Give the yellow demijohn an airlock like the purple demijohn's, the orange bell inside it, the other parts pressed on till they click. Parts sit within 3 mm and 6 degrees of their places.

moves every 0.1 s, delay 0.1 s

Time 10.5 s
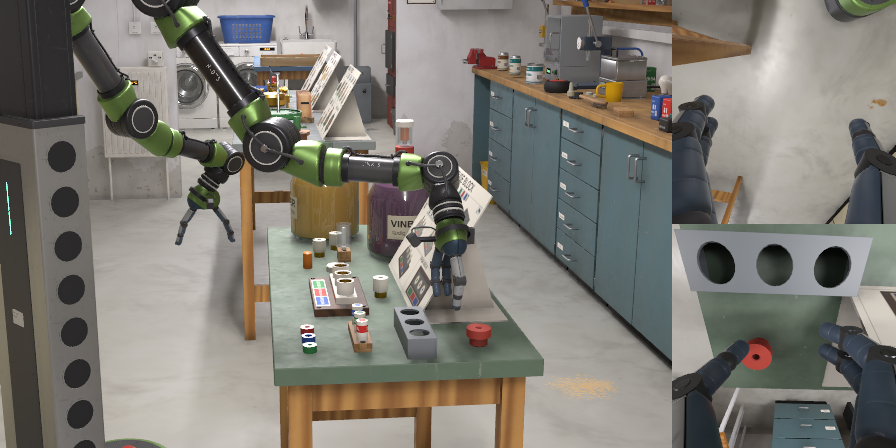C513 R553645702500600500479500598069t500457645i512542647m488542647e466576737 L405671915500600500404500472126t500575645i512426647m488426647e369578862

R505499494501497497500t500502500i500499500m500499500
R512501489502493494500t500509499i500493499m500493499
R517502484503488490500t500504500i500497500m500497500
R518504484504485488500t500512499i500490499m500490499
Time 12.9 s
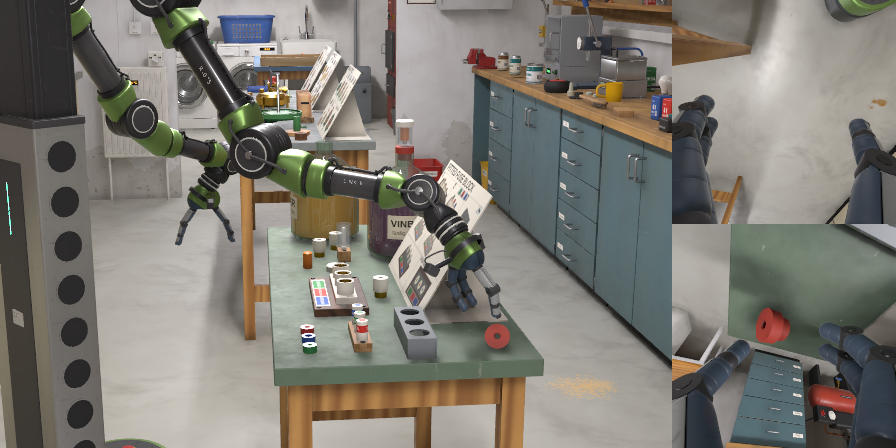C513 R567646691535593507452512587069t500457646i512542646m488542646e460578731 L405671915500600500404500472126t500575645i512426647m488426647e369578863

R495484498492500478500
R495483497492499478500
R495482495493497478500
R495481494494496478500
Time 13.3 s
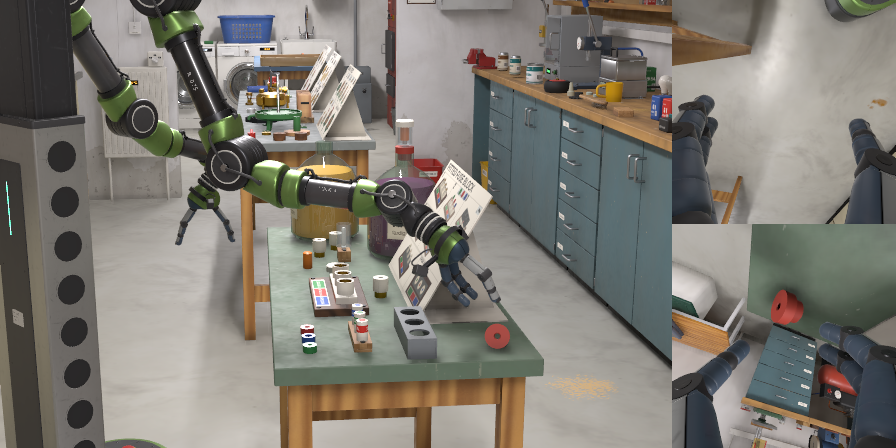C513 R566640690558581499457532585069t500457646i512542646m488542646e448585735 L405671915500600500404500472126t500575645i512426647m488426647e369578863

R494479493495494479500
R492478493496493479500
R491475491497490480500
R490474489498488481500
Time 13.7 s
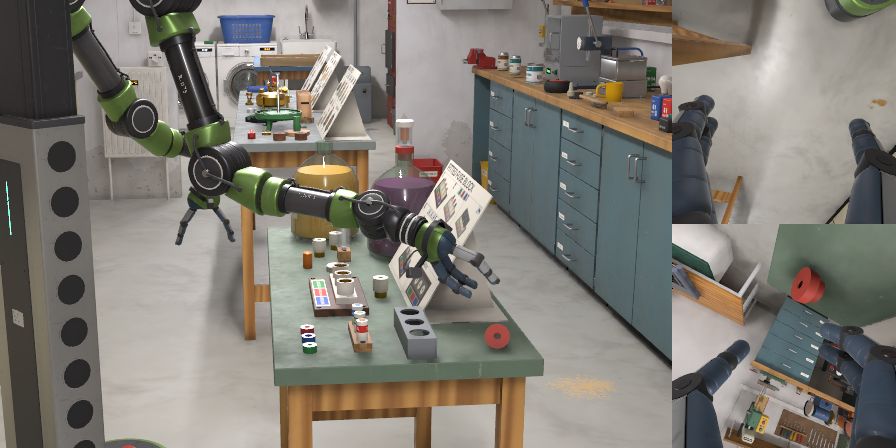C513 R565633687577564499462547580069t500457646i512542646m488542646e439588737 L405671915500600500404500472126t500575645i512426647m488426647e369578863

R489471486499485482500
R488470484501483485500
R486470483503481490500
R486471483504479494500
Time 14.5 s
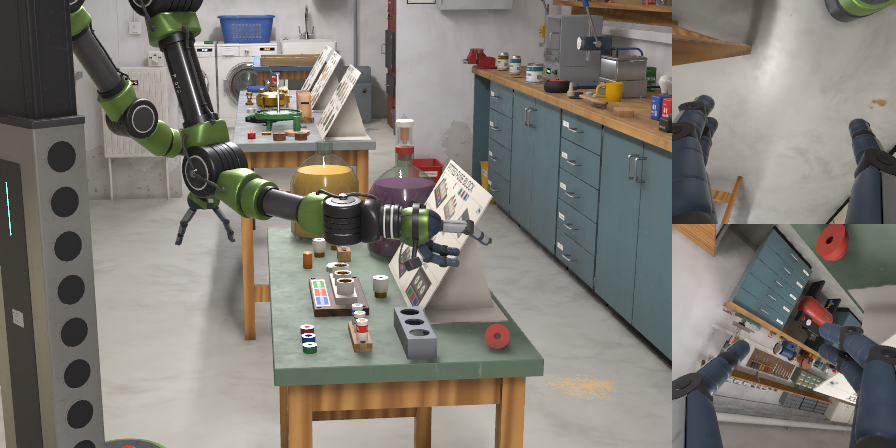C513 R557614677581544538442553562069t500457646i512542646m488542646e438587727 L405671915500600500404500472126t500575645i512426647m488426647e369578863

R486474480507482512500
R486476480507484514500
R487477481508486516500
R487479482508488518500
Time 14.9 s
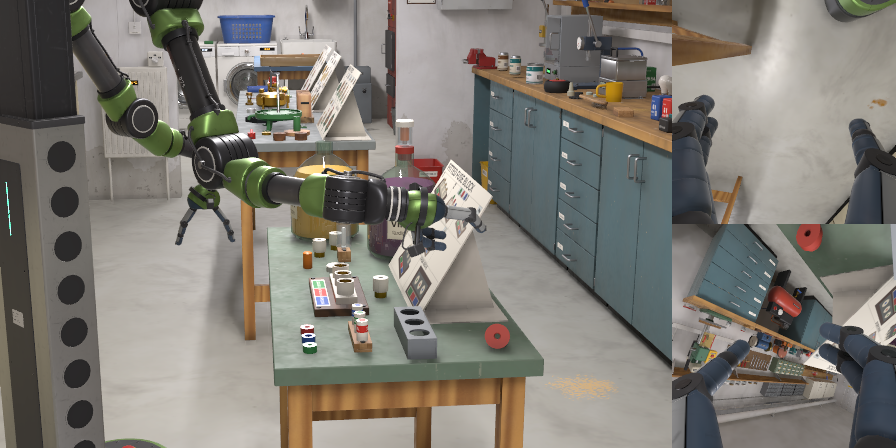C513 R552605670562551559422536551069t500457646i512542646m488542646e446578711 L405671915500600500404500472126t500575645i512426647m488426647e369578863

R488480483508490519500
R489482484509492519500
R490483485509493518500
R491485487509494517500
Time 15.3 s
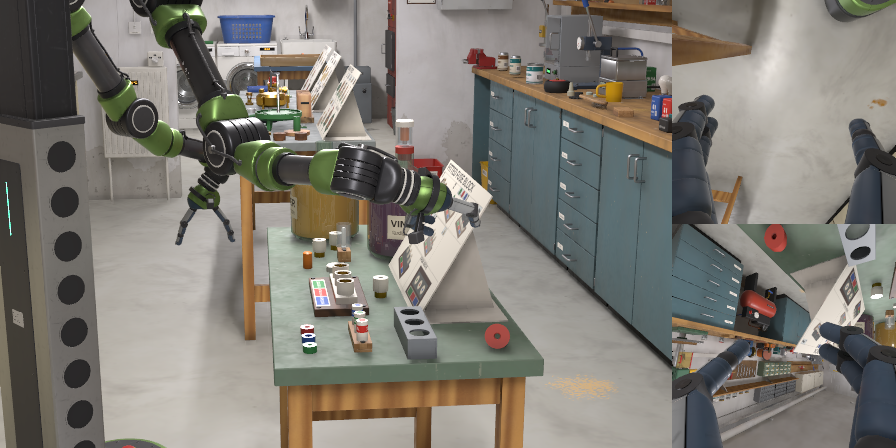C513 R548599665545556570412515545069t500457646i512542646m488542646e452571702 L405671915500600500404500472126t500575645i512426647m488426647e369578863

R493490492506496512500
R496494496
hold
hold
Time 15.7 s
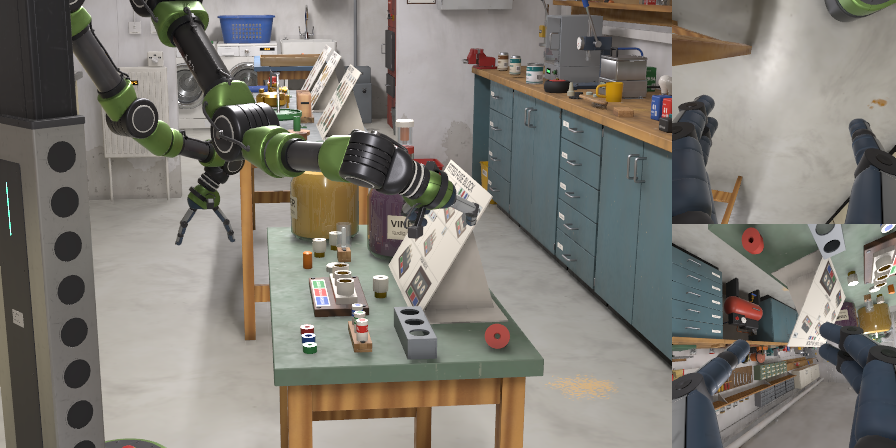C513 R546597663534556575409500542069t500457646i512542646m488542646e456563695 L405671915500600500404500472126t500575645i512426647m488426647e369578863

hold
B500499501
B496494511
B489484528
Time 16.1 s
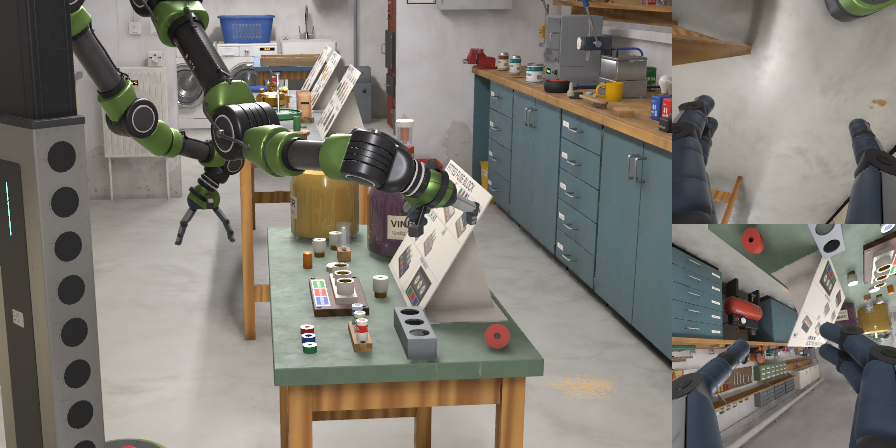C513 R548596664534557575409500541069t500457646i512542646m488542646e458563695 L404671915500600500404500471126t500575645i512426647m488426647e368578862

B482472545
B477465556
B476463559
B478467554
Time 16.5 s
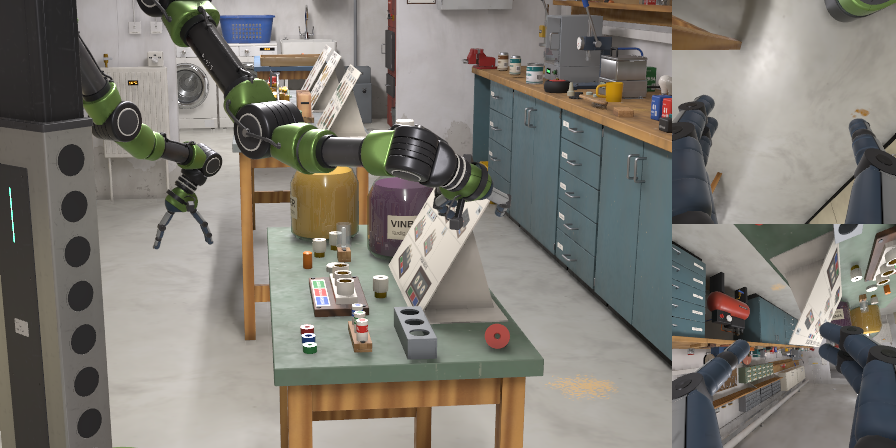C513 R563596676524556579404500529069t500457646i512542646m488542646e468563695 L388671906500600500409500459126t500575645i512426647m488426647e361578851

B484474541
B491486524
hold
hold
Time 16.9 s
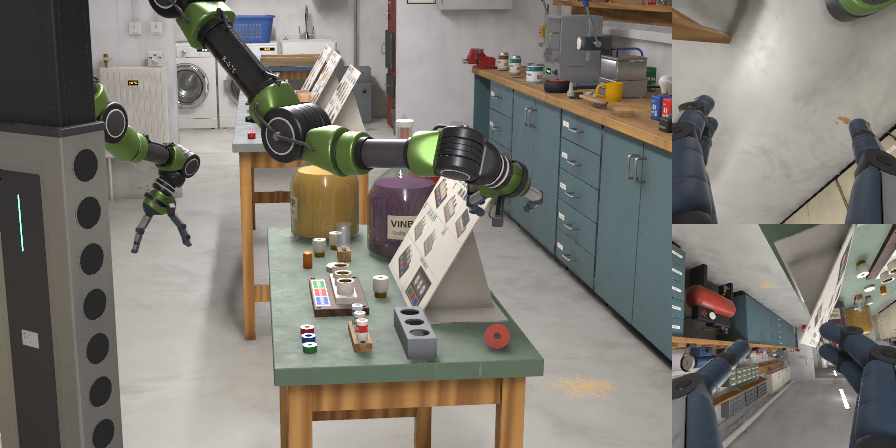C513 R575597685515556581402500518069t500457646i512542646m488542646e480563696 L377670897500600501414500450126t500575645i512426647m488426647e354578838

hold
hold
hold
hold
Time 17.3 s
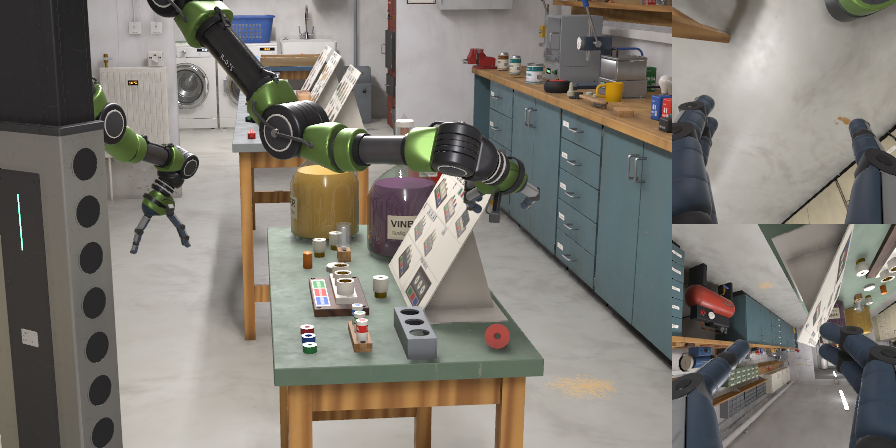C513 R574596687515557581402500519069t500457646i512542646m488542646e480563697 L376671898500600500414500449126t500575645i512426647m488426647e354578838

hold
hold
hold
hold
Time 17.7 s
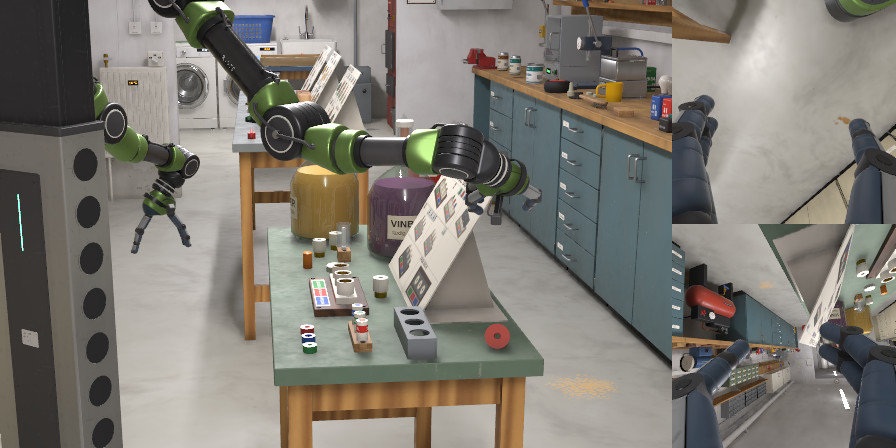C513 R575596686515556581402500519069t500457646i512542646m488542646e480563696 L377671898500600500414500450126t500575645i512426647m488426647e354578838

hold
hold
hold
R498502500e500503500 L499503500e501503501
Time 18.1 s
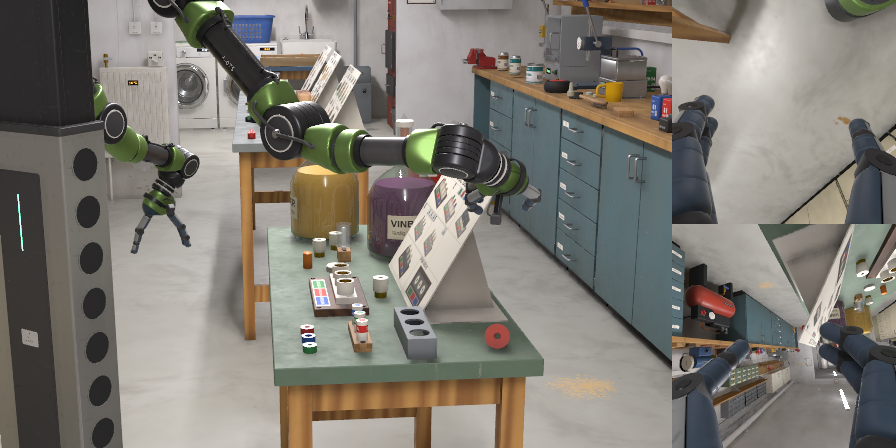C513 R575596686515556581402500519069t500457646i512542646m488542646e480563696 L377671898500600500414500450126t500575645i512426647m488426647e354578838

R498507500e500508500 L499508500e501508501
R498514500e501515500 L499515500e500515501
R499520500e501520500 L499521500e500521501
R499526500e501524500 L499527500e501523502
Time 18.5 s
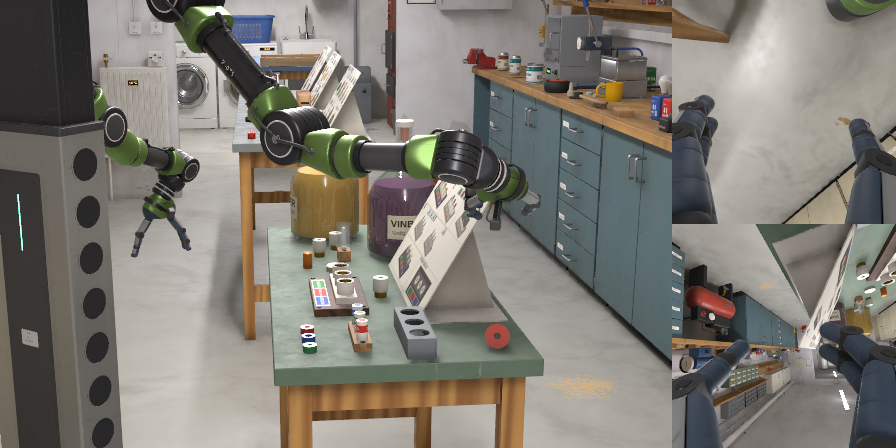C513 R574600686515556581402500519069t500457646i512542646m488542646e480565696 L377674898500600500414500450126t500575645i512426647m488426647e354580838

R499530500e501525500 L499531500e502523504
R499530500e501525500 L499530500e502523503
R498527500e501525500 L499528500e501524502
R498525500e501525500 L499526499e500525500
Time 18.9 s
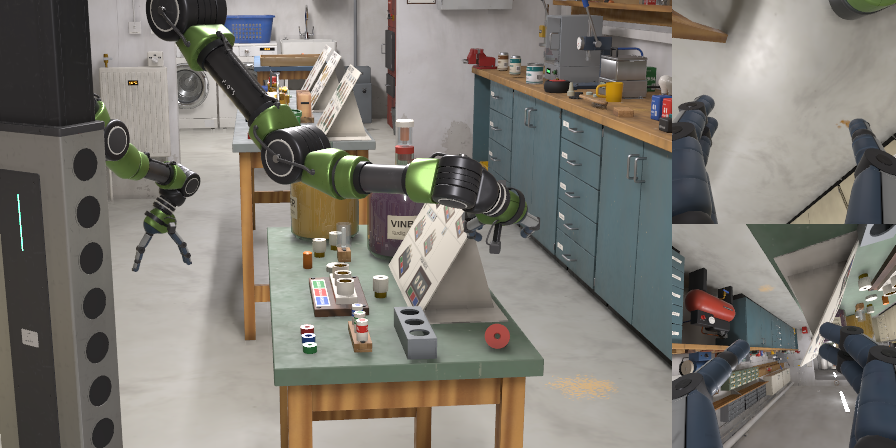C513 R575610686515556581402500519069t500457646i512542646m488542646e480574696 L377685898500600500414500450126t500575645i512426647m488426647e355588839

R498523499e500525500 L499524499e500526499
R499524499e501525500 L499524499e500526500
R499525499e501525500 L499525500e501525501
R499524500e501525500 L499525500e500525500
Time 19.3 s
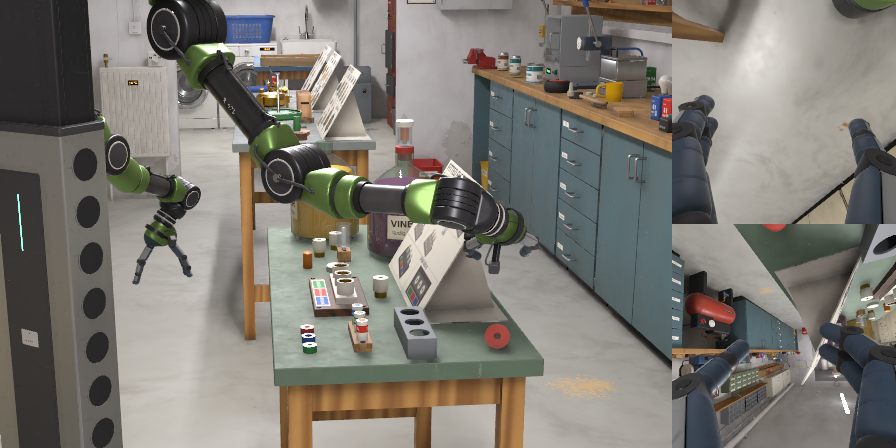C513 R574619686515556581402500519069t500457646i512542646m488542646e480583696 L377693898500600500414500450126t500575645i512426647m488426647e355597839

R499524500e501525500 L499525500e500525500
R499524500e501525500 L499525500e500525500
R498525500e501525500 L499525499e500525500
R498524500e500525500 L499525500e501525500
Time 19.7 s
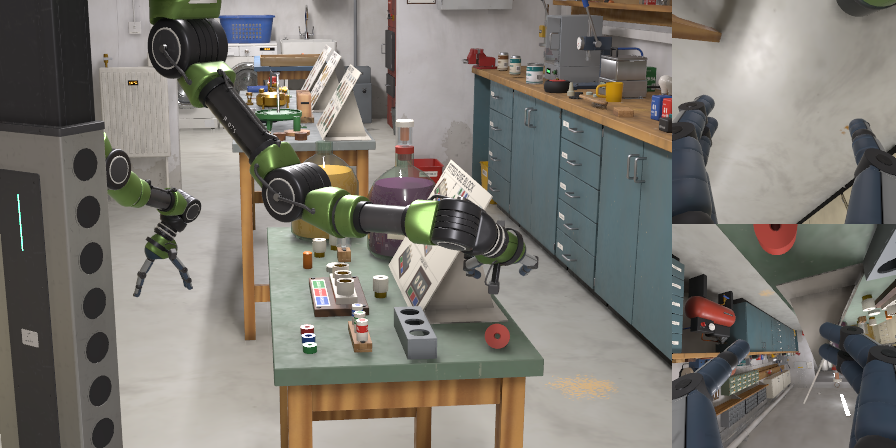C513 R575628686515556581402500519069t500457646i512542646m488542646e480592696 L377703898500600500414500450126t500575645i512426647m488426647e355606839

R498523500e500525500 L499524500e500526500
R499524500e501525500 L499525500e500526500
R499524500e501525500 L499525500e500526500
R499524500e501525500 L499525499e500526500
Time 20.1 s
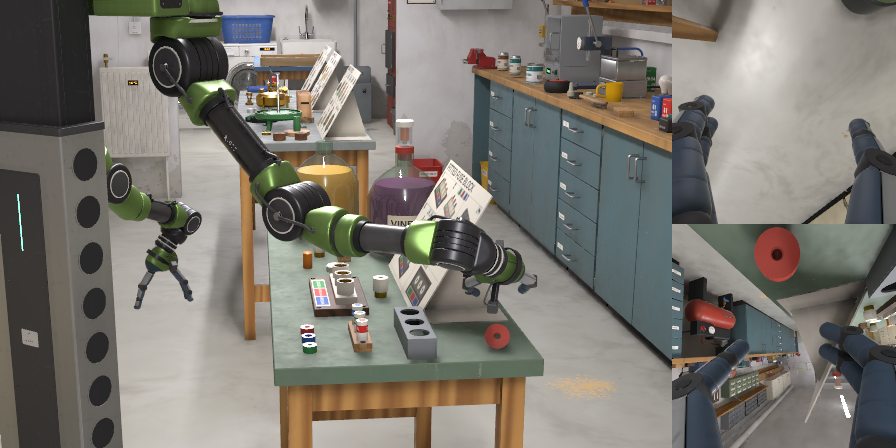C513 R574637686515556581402500519069t500457646i512542646m488542646e480601696 L377711898500600500414500450126t500575645i512426647m488426647e355615839

R499522499e501525500 L499523499e500526499
R499518499e500525500 L499519500e498528497
R499512499e500519500 L500513500e499521497
hold
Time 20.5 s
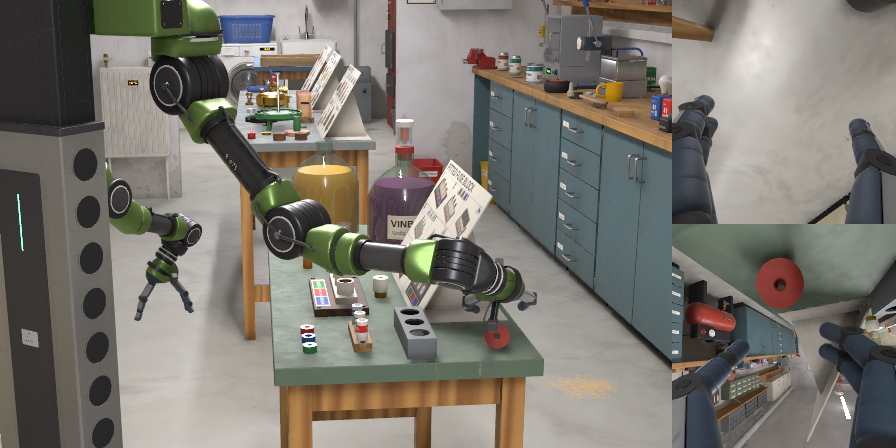C513 R575645686515556581402500519069t500457646i512542646m488542646e480610696 L377719898500600500414500450126t500575645i512426647m488426647e355625839

hold
L499500500
hold
hold
R498506500t500501500i500499500m500499500
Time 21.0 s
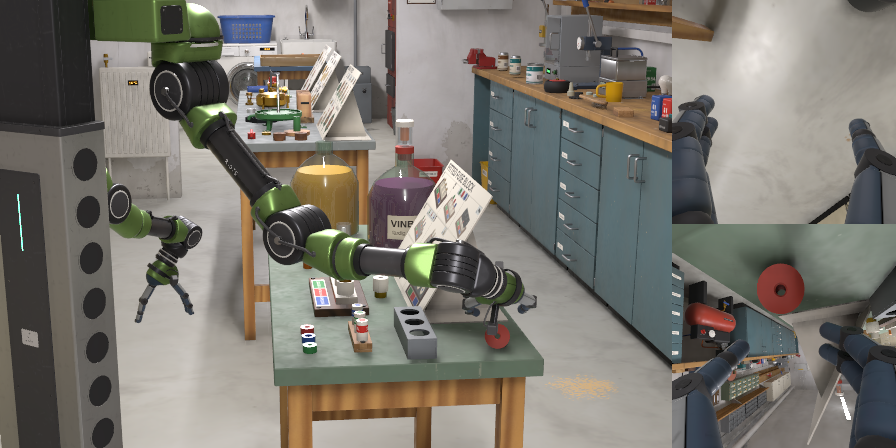C513 R575646686515556581402500519069t500457646i512542646m488542646e480612696 L377720898500600500414500450126t500575645i512426647m488426647e354628838

R498513499t500507499i500494500m500494500
R498519499t500503500i500497500m500497500
R498521499499501500500t500509499i500493500m500493500
R499521500t500499500i500500501m500500501
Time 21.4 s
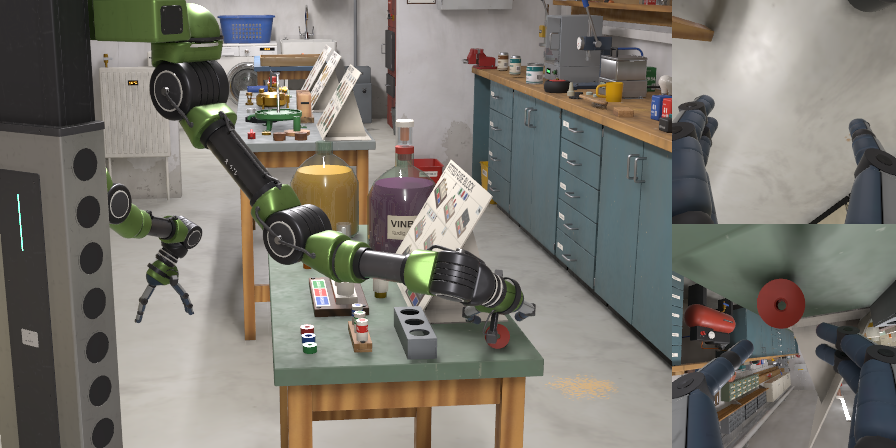C513 R574651686515556581402500519061t500461645i512539646m488539646e480612696 L377720898500600500414500450126t500575645i512426647m488426647e354628838

R498521500i500501500m500501500
R499518500i500502500m500502500
R499515500
R499509500
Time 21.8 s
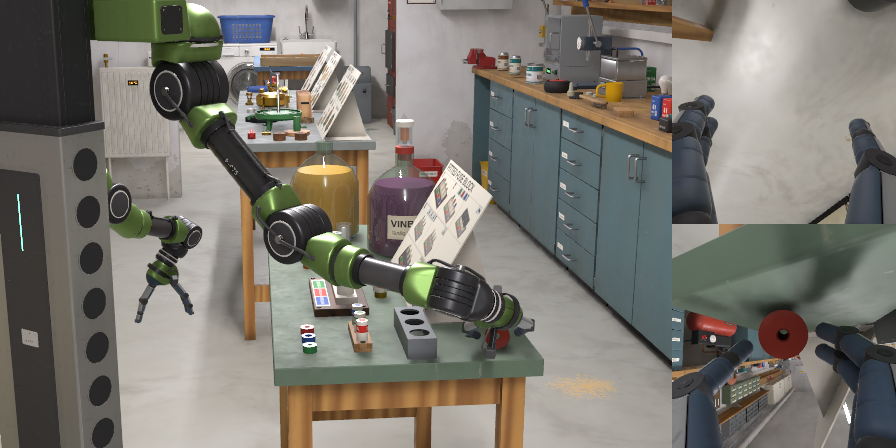C513 R574658686516557581402500519062t500460645i512539647m488539647e480612696 L377720898500600500414500450126t500575645i512426647m488426647e354628838

hold
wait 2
Rt500504500i500496500m500496500
Rt500505500i500495500m500495500
Ri500495500m500495500
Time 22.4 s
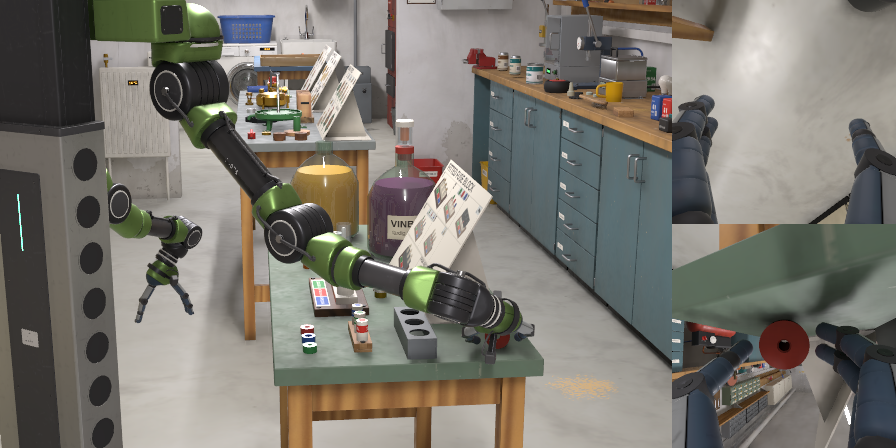C513 R574660686516557580402500519061t500461645i512538647m488538647e480612696 L377720898500600500414500450126t500575645i512426647m488426647e354628838

Rt500505500i500495500m500495500
Rt500505500i500495500m500495500
Rt500505500i500495500m500495500
Rt500505500i500495500m500495500
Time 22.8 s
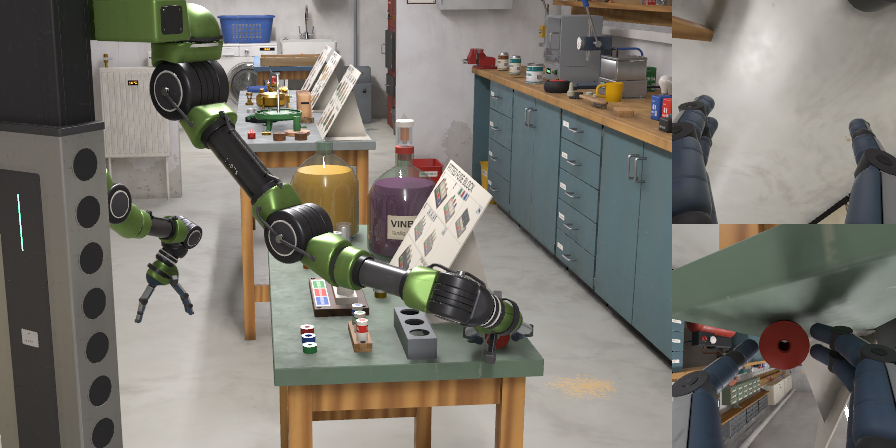C513 R574660686516557580402500519049t500467645i512533647m488533647e480612696 L377720898500600500414500450126t500575645i512426647m488426647e354628838

Rt500505500i500495500m500495500
Rt500505500i500495500m500495500
Rt500501500i500499500m500499500
Rt500513496i500490497m500490497
Rt500525490i500480493m500480493
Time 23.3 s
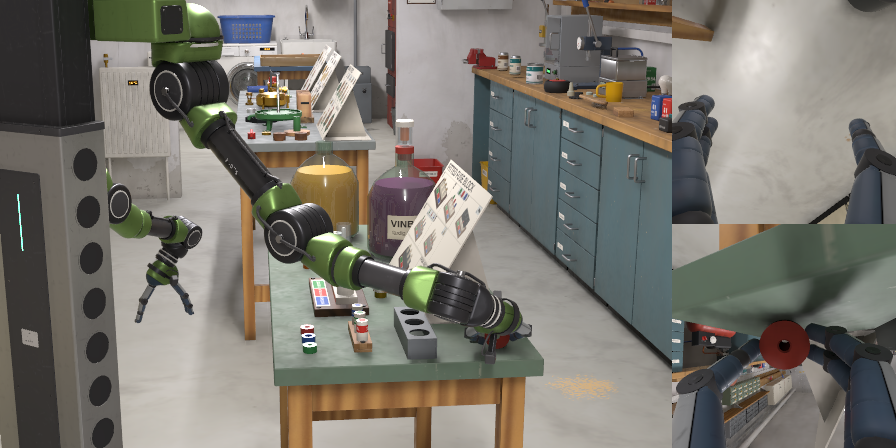C513 R574660686516557580402500519041t500471646i512529647m488528647e480612696 L377720898500600500414500450126t500575645i512426647m488426647e354628838

Rt500534484i500472490m500473490
hold
Rt500532486i500472490m500472490
hold
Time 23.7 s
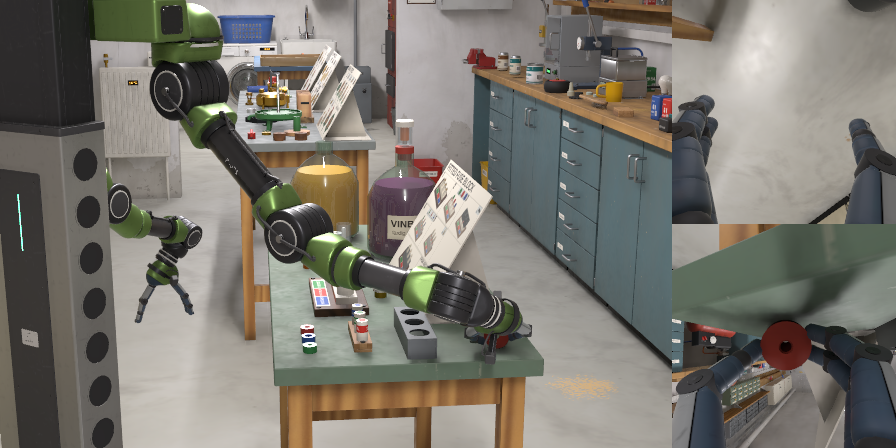C513 R574660686516557580402500519037t500474644i512528646m488527646e480612696 L377720898500600500414500450126t500575645i512426647m488426647e354628838

hold
R499489500
R499478500
R499463500499499500500
R499452501498498500500
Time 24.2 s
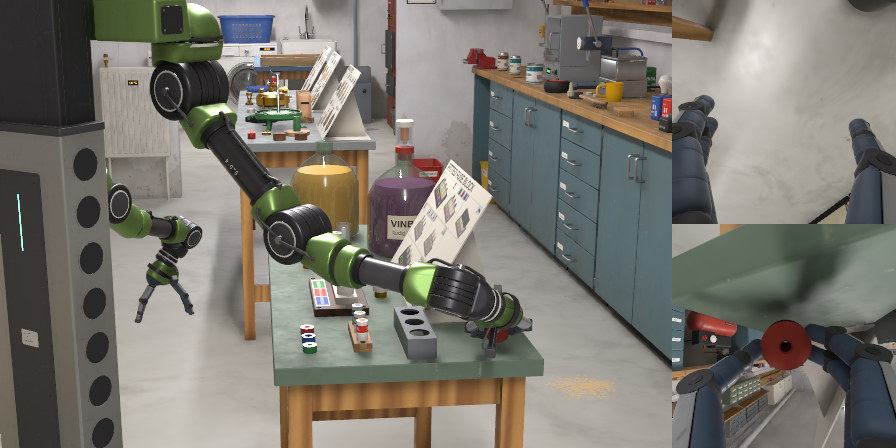C513 R574654686516558580402500519037t500474644i512528646m488527646e479613696 L377720898500600500414500450126t500575645i512426647m488426647e354628838

R499441502496497501500
R499435504495496501500
R499432507494495501500
R500431510493494501500
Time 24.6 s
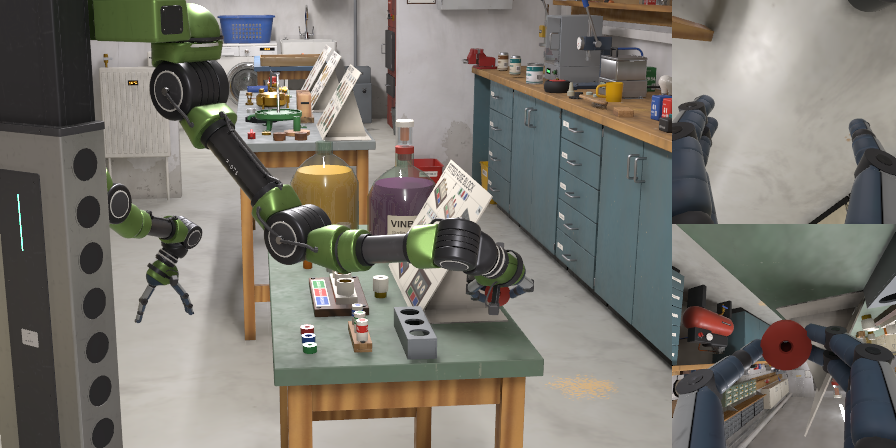C513 R574636687513562578401500516037t500474644i512528646m488527646e480612697 L377720898500600500414500450126t500575645i512426647m488426647e354628838

R501432514493492501500
R502433518492491501500
R504435524492489501500
R505437529492488501500
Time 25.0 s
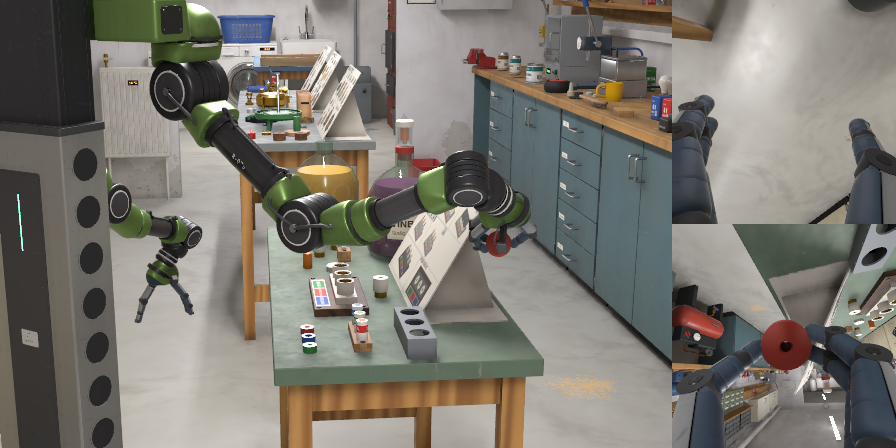C513 R575613692505569572400500507037t500474644i512528646m488527646e486607697 L377720898500600500414500450126t500575645i512426647m488426647e354628838

R507441536491487501500
R508445541491486500500
R509450547491485499500
R509455551491484499500
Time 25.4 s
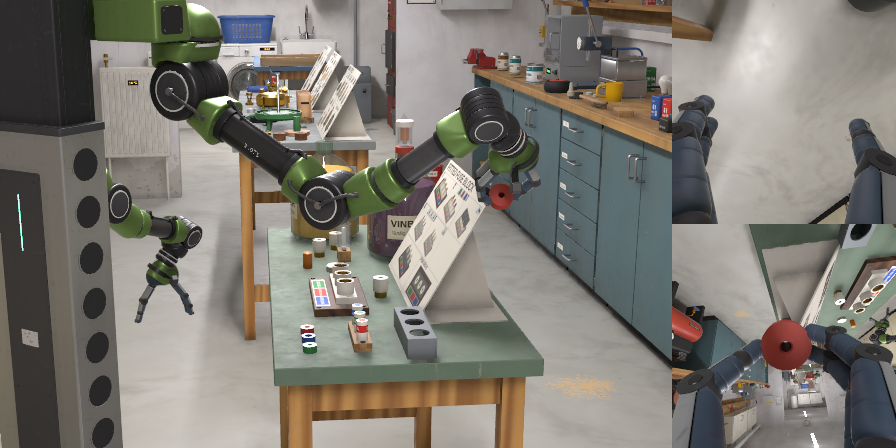C513 R578593705494576564400499491037t500474644i512528646m488527646e496596700 L377720898500600500414500450126t500575645i512426647m488426647e354628838

R509461556491483499500
R508465559491483498500
R507470562492483498500
R506473563492483497500
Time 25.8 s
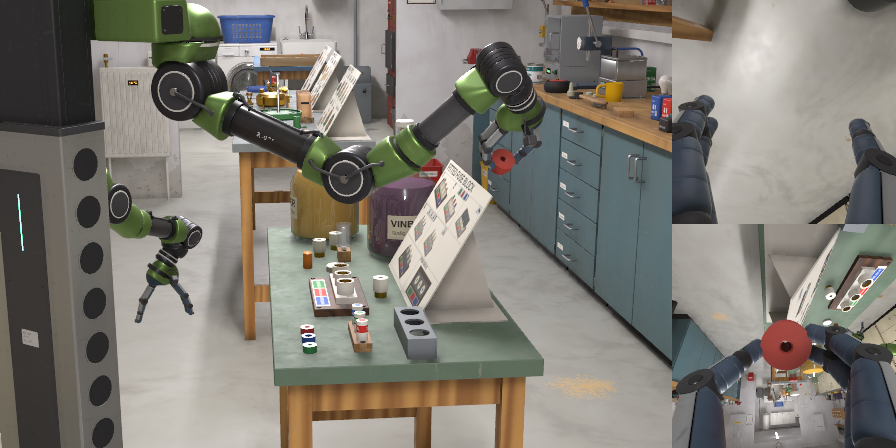C513 R581580724483583553404499471037t500474644i512528646m488527646e506586709 L377720898500600500414500450126t500575645i512426647m488426647e354628838

R504476564493483497500
R503478565493483497500
R500481566493483496500
R498483567493483496500
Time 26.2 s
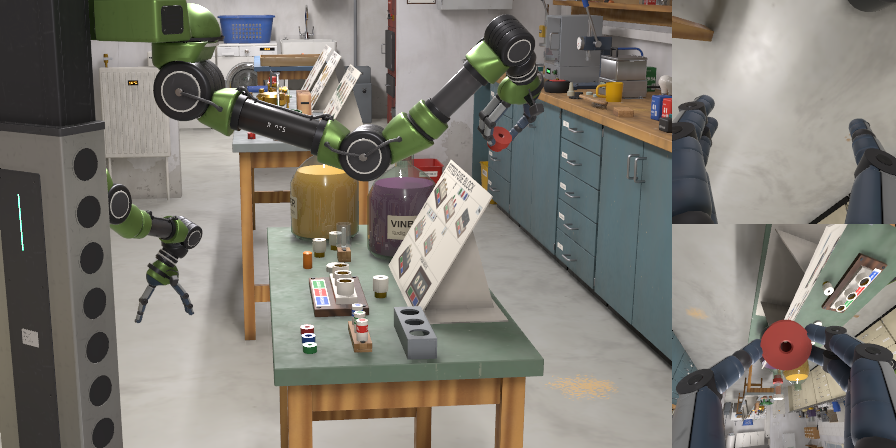C513 R583572746476588541412498452037t500474644i512528646m488527646e513578723 L377720898500600500414500450126t500575645i512426647m488426647e354628838

R495485567494484496500
R493486567495484496500
R490488567495484495500
R488488567495484495500
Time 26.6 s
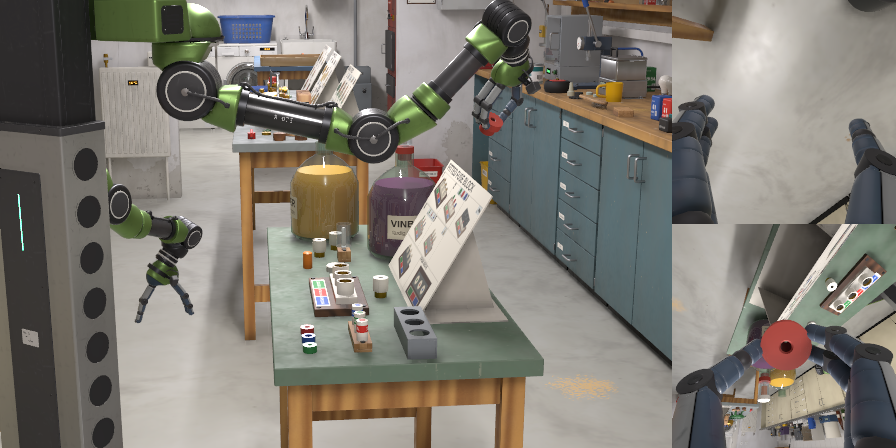C513 R581568770473592529423498436037t500474644i512528646m488527646e516572738 L377720898500600500414500450126t500575645i512426647m488426647e354628838

R485489566495484495500
R483490566496484495500
R480491565496484495500
R478492564497484495500
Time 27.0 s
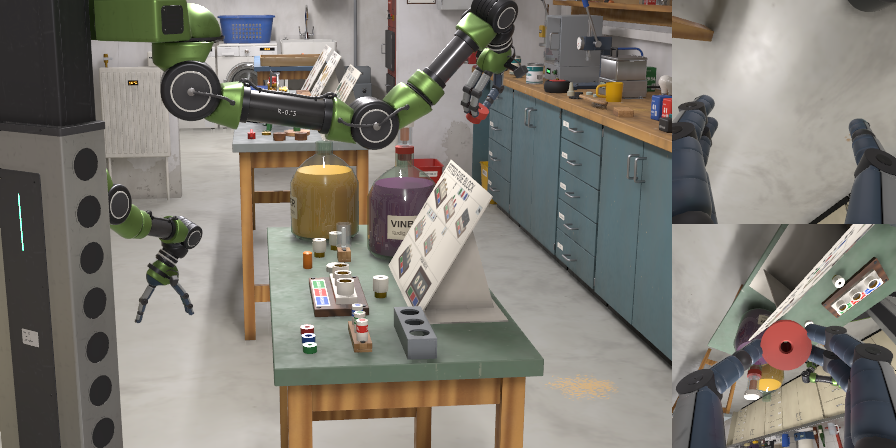C513 R577564793474595518437498422037t500474644i512528646m488527646e516567754 L377720898500600500414500450126t500575645i512426647m488426647e354628838

R475492564497484495500
R472493563497484494500t500531487i500471489
R470494562497485494500
R468495561497485494500
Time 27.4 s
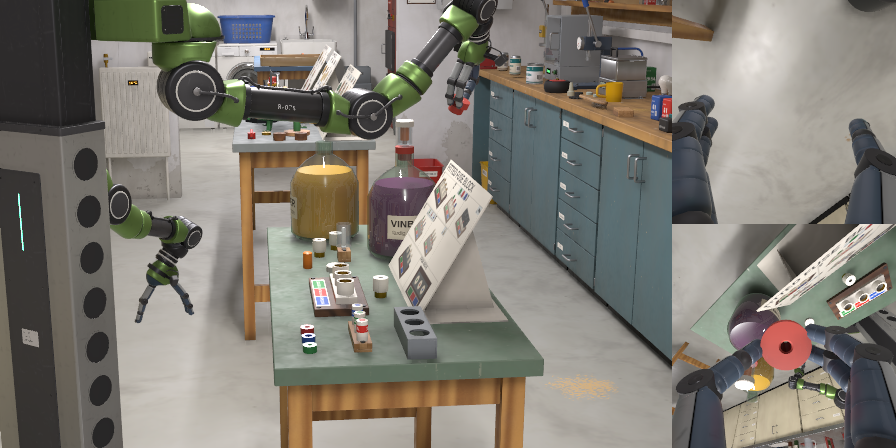C513 R568562815478597509453498412037t500474644i512528646m488527646e512565769 L377720898500600500414500450126t500575645i512426647m488426647e354628838

R466495559498485495500
R464495558498484495500
R462495557499484495500
R460496557499485494500
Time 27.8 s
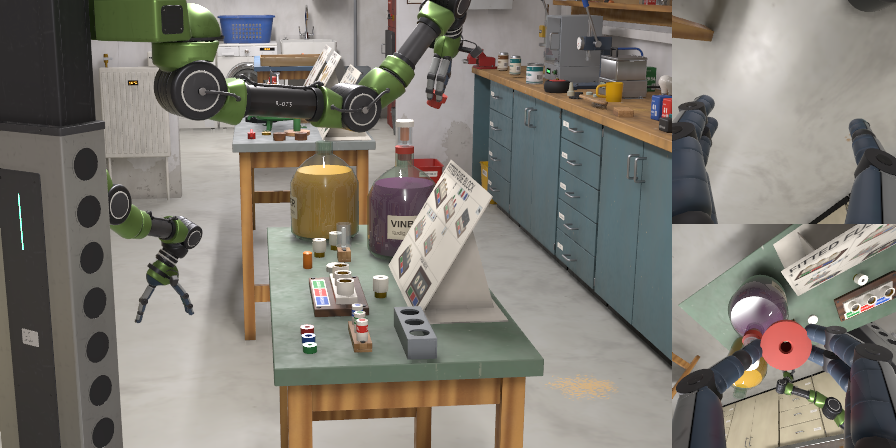C513 R557561836483598502471497404037t500474644i512528646m488527646e506563783 L377720898500600500414500450126t500575645i512426647m488426647e354628838

R458498555499485494500
R457499554499485494500
R455499552499485494500
R454500551500485494500
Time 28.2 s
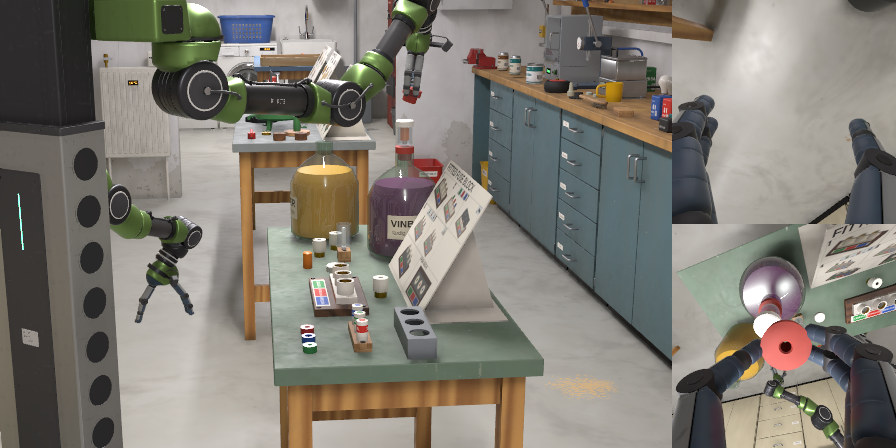C513 R543561855490599498489497401037t500474644i512528646m488527646e498562796 L377720898500600500414500450126t500575645i512426647m488426647e354628838

R452501550500485494500
R451502548500485495500
R450504547500484494500
R449505545501484494500
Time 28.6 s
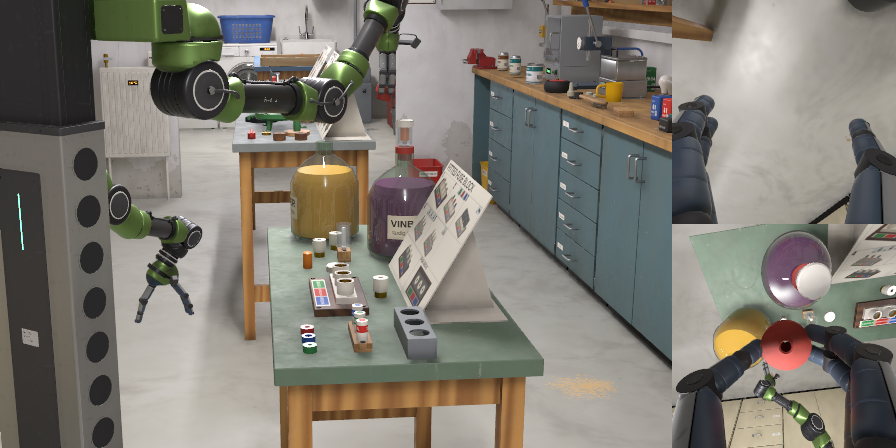C513 R525562875498600496509497400037t500474644i512528646m488527646e485561809 L377720898500600500414500450126t500575645i512426647m488426647e354628838

R448508544502484494500
R448510542502483494500
R447513540502482494500
R447517538502482493500
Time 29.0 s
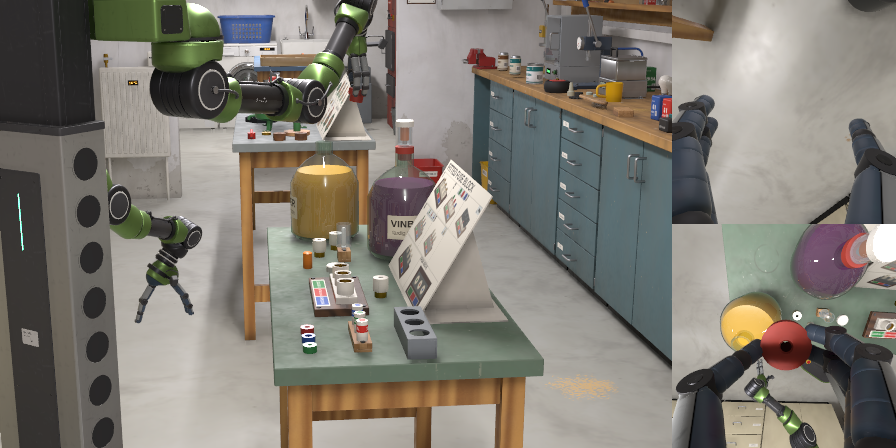C513 R507565890506600499529497404037t500474644i512528646m488527646e473564817 L377720898500600500414500450126t500575645i512426647m488426647e354628838

R449522535503481493500
R452528531504480492500
R461533524504480493500
R470536517504481493500
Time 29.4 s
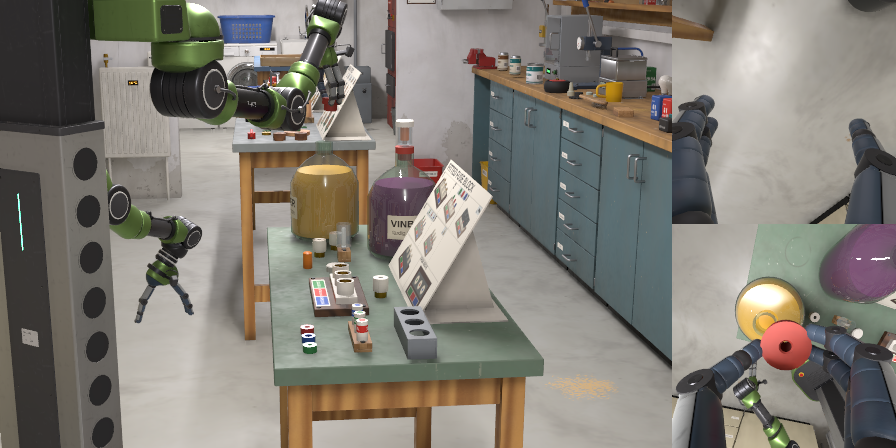C513 R492573901514599504548497412037t500474644i512528646m488527646e465568821 L377720898500600500414500450126t500575645i512426647m488426647e354628838

R482533508503485495500
R491528503503490497500
R497517500502495499500
hold
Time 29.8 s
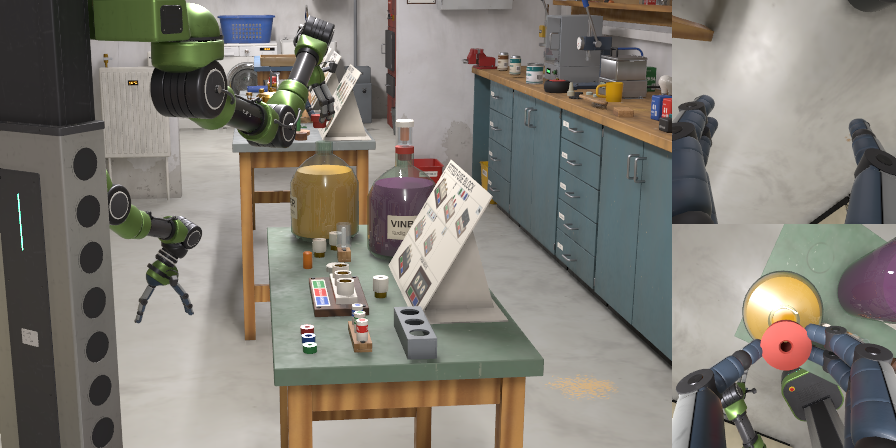C513 R486584905519598510562496422037t500474644i512528646m488527646e459578820 L377720898500600500414500450126t500575645i512426647m488426647e354628838

R500501498500499500500
hold
hold
Rt500530488m500472489
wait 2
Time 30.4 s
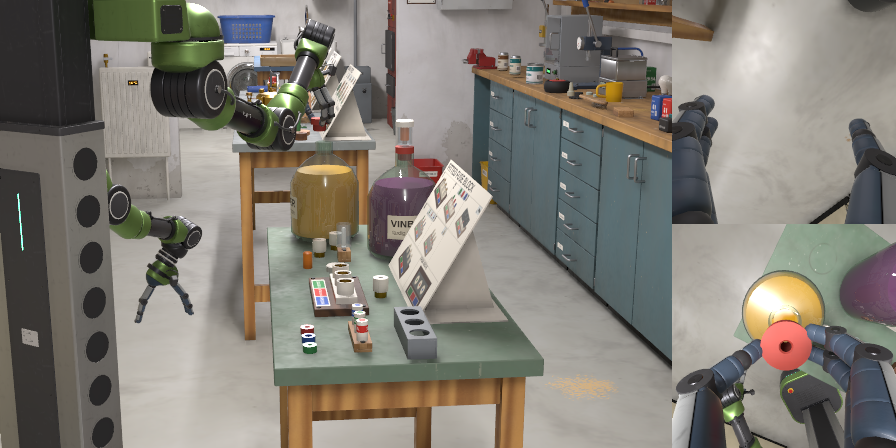C513 R486586905519598511563496422037t500474644i512528646m488527646e459580820 L377720898500600500414500450126t500575645i512426647m488426647e354628838

R501499498
hold
hold
hold
R500500499t500532485i500473490m500473490
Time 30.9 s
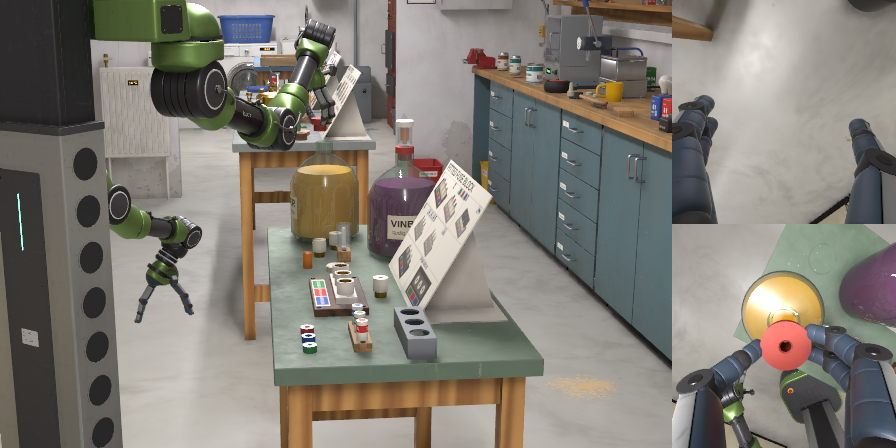C513 R486586905519598511563496422037t500474644i512527646m488527646e459580819 L377720898500600500414500450126t500575645i512426647m488426647e354628838

R502504500
R504508502501500499500
R506511503
R506511503
R504511502
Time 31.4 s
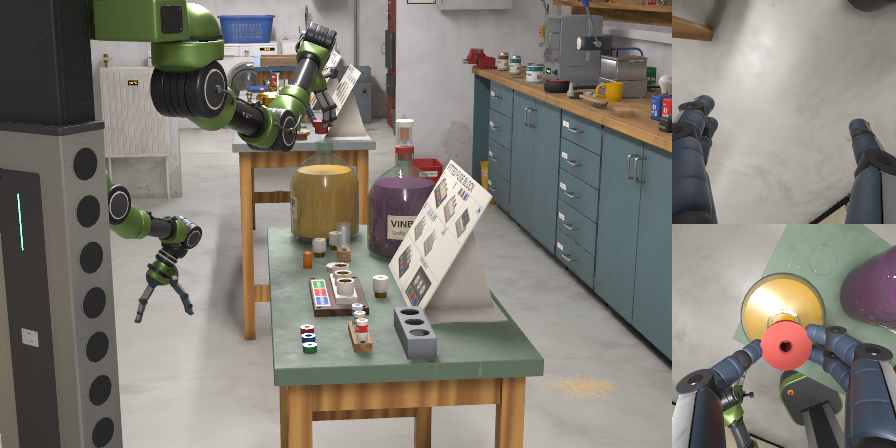C513 R488589906520597511563496422037t500474644i512528646m488527646e460581819 L377720898500600500414500450126t500575645i512426647m488426647e354628838

R503510501
R501509500
R501507499
R500507499
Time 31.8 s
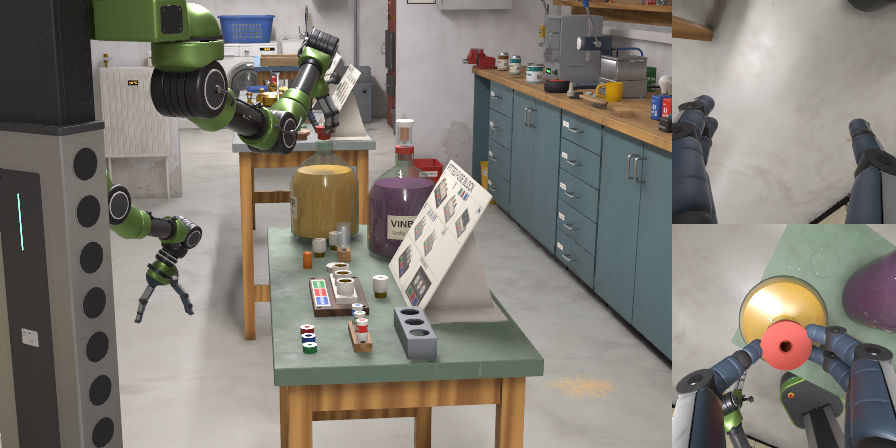C513 R489592907520597511563496422037t500474644i512528646m488527646e460582818 L377720898500600500414500450126t500575645i512426647m488426647e354628838

R500507499
R499507499
R499507498
R499506498
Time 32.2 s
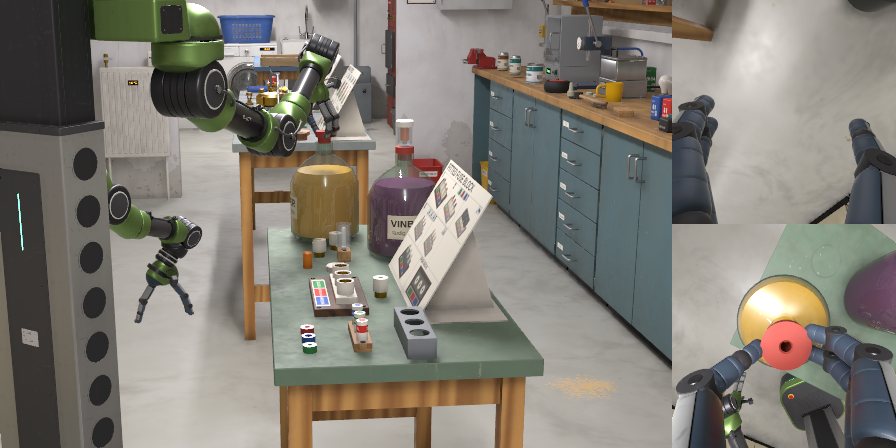C513 R489595907520597511563496422037t500474644i512528646m488527646e459583818 L377720898500600500414500450126t500575645i512426647m488426647e354628838

R500507499
R500507499
R500508499
R500508498
